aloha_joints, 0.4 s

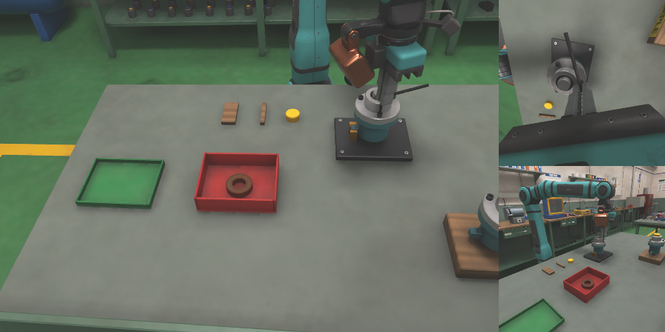R joints -19 -12 107 -1 85 83, 509 155 146, 0 -1 -100, 90 44 0, 4. Camera 1178 55 662, -67 -16 -73, -16 98 -7
[-0.338, -0.207, 1.860, -0.009, 1.486, 1.449, 0.04]

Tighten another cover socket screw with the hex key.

[-0.333, -0.214, 1.868, -0.008, 1.480, 0.445, 0.00]
